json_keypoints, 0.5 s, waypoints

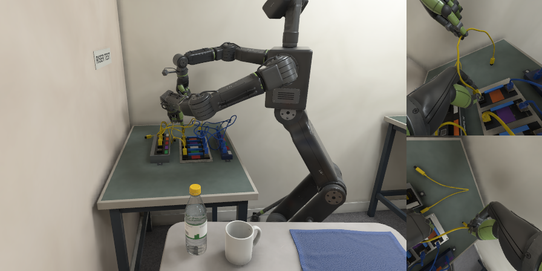R 548 -111 197, -48 14 -87, 63 -63 -45, 0, tips 15 40 125, 23 49 125, 6 52 125, -10 43 56, -22 42 51. L 529 8 87, -25 -16 -95, -44 90 -4, 1, tips 15 -36 124, 16 -58 125, 7 -45 63, -10 -43 56, -22 -42 51. Base. Camera 13 1293 553, 28 -89 -35, -95 -30 -1
{"right": {"points": [605.9, -126.9, 301.0, 542.0, -104.3, 201.4, 554.6, -116.9, 192.4], "thumb": [14.9, 39.6, 125.3], "index": [23.5, 48.7, 125.2], "middle": [6.4, 52.3, 125.0], "ring": [-10.0, 42.8, 55.9], "little": [-21.8, 41.7, 51.0]}, "left": {"points": [558.7, 27.6, 202.1, 524.1, 17.6, 87.1, 533.3, -1.0, 87.9], "thumb": [15.4, -35.9, 124.0], "index": [15.8, -57.9, 125.2], "middle": [6.6, -45.5, 62.9], "ring": [-10.1, -42.9, 55.6], "little": [-21.7, -42.0, 50.6]}, "base": [0.0, 0.0, 0.000]}

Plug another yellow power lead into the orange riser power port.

{"right": {"points": [605.7, -126.7, 301.0, 541.9, -104.0, 201.4, 554.5, -116.6, 192.5], "thumb": [16.1, 55.3, 119.8], "index": [22.2, 44.5, 124.1], "middle": [6.2, 47.4, 123.0], "ring": [-10.1, 43.1, 55.7], "little": [-21.4, 41.7, 51.0]}, "left": {"points": [552.2, 30.8, 185.5, 521.6, 17.9, 69.8, 530.3, -0.2, 71.3], "thumb": [16.3, -46.2, 121.0], "index": [17.7, -47.6, 121.7], "middle": [6.5, -44.1, 63.6], "ring": [-10.2, -43.2, 55.4], "little": [-21.2, -41.4, 50.9]}, "base": [0.2, 0.0, -0.001]}
